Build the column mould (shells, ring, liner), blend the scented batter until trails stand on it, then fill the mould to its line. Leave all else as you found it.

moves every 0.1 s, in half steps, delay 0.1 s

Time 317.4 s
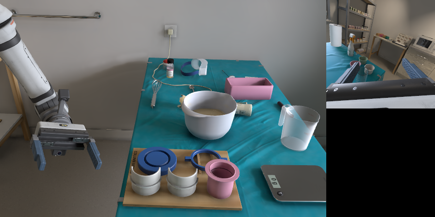C530 R454606368546511412419464453110e397515393

hold
B500500502
B500500507
B500500516
B500500528
B500500539
R499500502 B500501548
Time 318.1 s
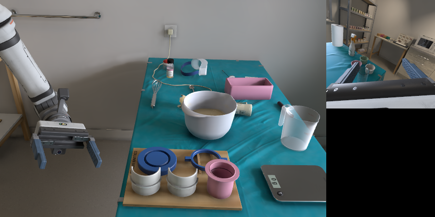C530 R453606371549511413421464451110e395515394

B501501558
R499500502 B501502568
B501502578
B500503586
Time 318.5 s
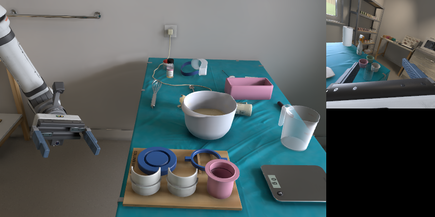C530 R450606385560511421428464440110e389515400

R500500500 B501505592
R501500503 B501506600
B501506605
B501508608
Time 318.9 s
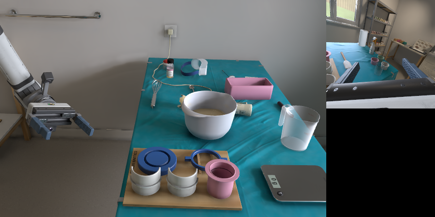C530 R443606403573511433440464429110e379515407

R498500499500498500500 B502510610
B502512612
B502512613
B503515611
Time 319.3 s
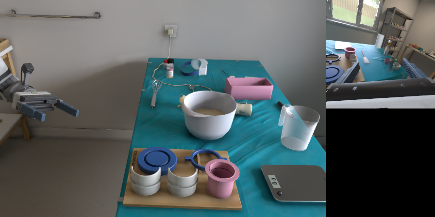C530 R428606425588511454461464416110e364515413

B504518603
B499515599
B500518597
B501524585
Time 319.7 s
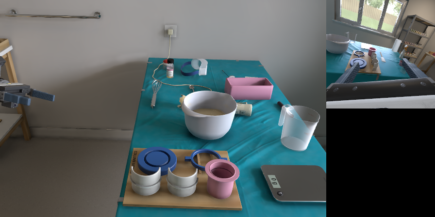C530 R402605447598511484489464407110e347515417

B498520580
B498521582
B499526574
B497524574
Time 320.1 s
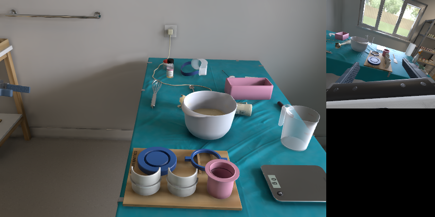C530 R381606458599510504507463407110e335515417

B497525576
B499529568
B500529565
B501528562
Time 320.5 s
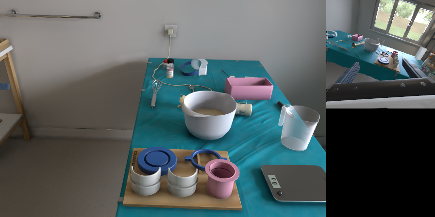C530 R368606461598510517520463409110e327515413

B504531553
R495502502 B506531539
R502500501500502500500 B506530528
B506531512
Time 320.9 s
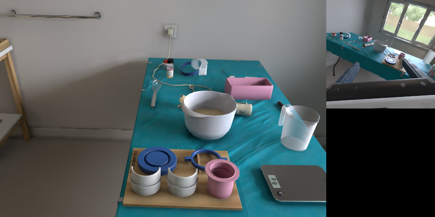C530 R355606462595511529531464412110e320515411

R499500502
B507532496
B510532493
R499500502 B513532484
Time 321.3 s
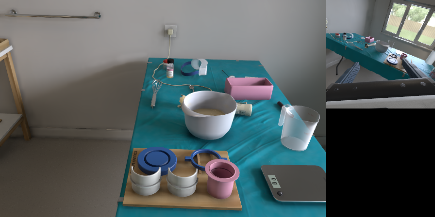C530 R353605463594511531533464413110e318515411

R501502503 B516531473
B520531465
B523530457
B526529448
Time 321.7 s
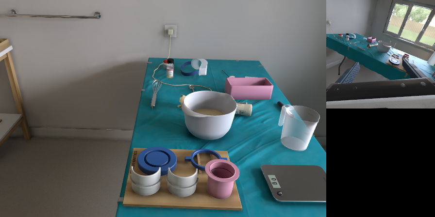C530 R351605469594511531533464413110e317515418

R503500499 B529528441
B533527435
B535526430
B538524426
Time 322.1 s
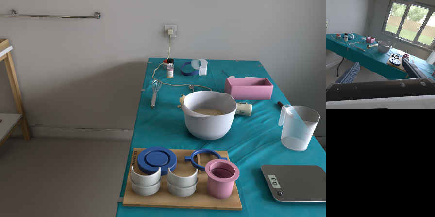C530 R353606479596511526528464411110e316515431

B541522422
B544521418
R502500501 B547519414
B549517412
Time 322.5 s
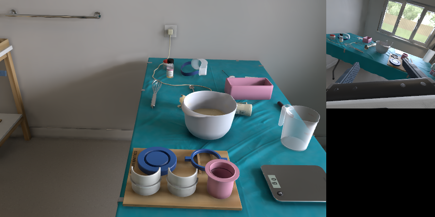C530 R359606492598511516519464409110e318515448

B551515410
B553512406
B555510404
B556508402
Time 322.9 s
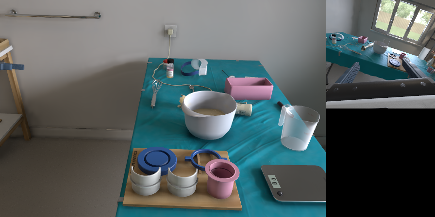C530 R369605508599511504507464407110e323515470

B557505400
R502500501 B558502398
B559500398
R502500501500502500500 B558497399
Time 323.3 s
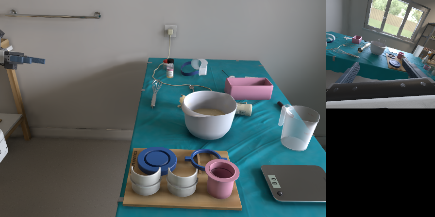C530 R383605525599511489493464407110e332515495

B558495402
B558492408
B558490415
B557488421
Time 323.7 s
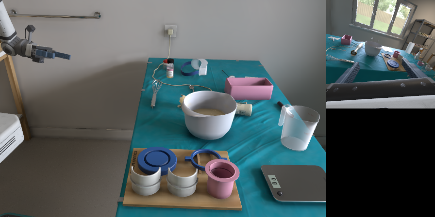C530 R404605538594511469474464410110e348515518

B556486430
B555485441
B555483449
R500500500 B554482453
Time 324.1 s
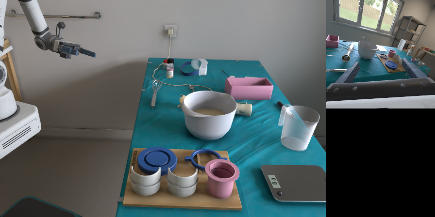C530 R426605546586511451457464417110e367515538

R500500500500498500500 B553481457
B552480459
R500500500 B551479461
B550479461
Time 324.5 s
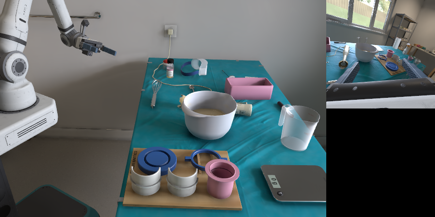C530 R445605554579511440447464423110e385515554

B548478462
B546478464
B543477466
B540476469
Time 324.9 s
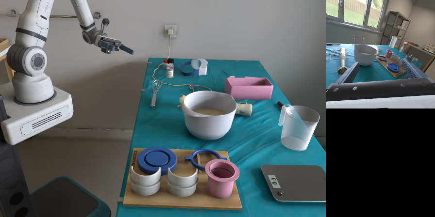C530 R462605558571511431438464430110e402515565

B537476473
B534475476
B531475480
B528474483
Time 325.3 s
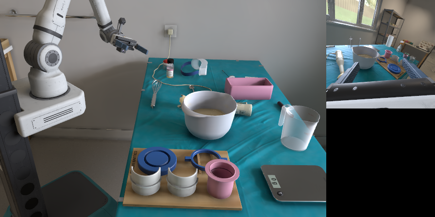C530 R476606560564511424431464437110e417515573

B524474487
B521473491
B517473496
R499500502 B514473501
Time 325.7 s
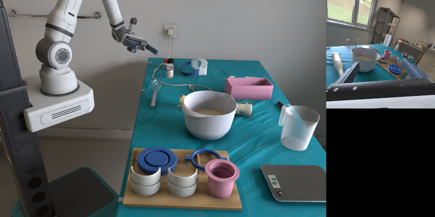C530 R486606560559511420427464442110e426515576

B510472504
B506472508
hold
hold
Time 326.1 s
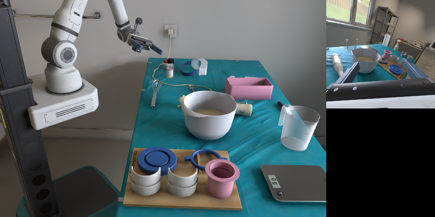C530 R489606561558511419426464443110e429515578

hold
hold
hold
hold
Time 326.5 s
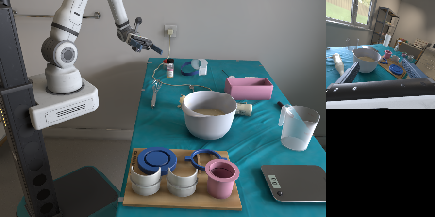C530 R489606562558511420427464442110e428515578

hold
R501500498 B500500500
R501502487503504499500
R500506471503508497494
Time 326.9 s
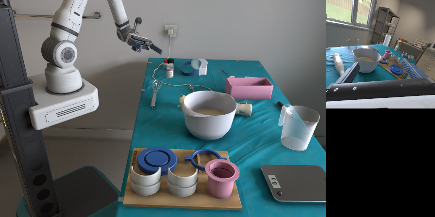C530 R489606561558511419426464443110e429515578

R500514445507516494500
R503520420510522493488
R505524401512528492500
R504526394515532491494
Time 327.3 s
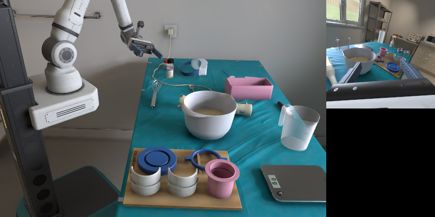C530 R490610546546514412417471452098e435516573

R502526393516532490500
R504526394516532490494
R503528392513532491500
R504528394513532491495
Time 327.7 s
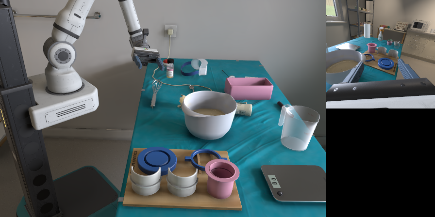C530 R490615523525521406406482471087e444517563

R504528394516532490500
R504526394516532490494
R504528394515532491500
R505528397515532491495
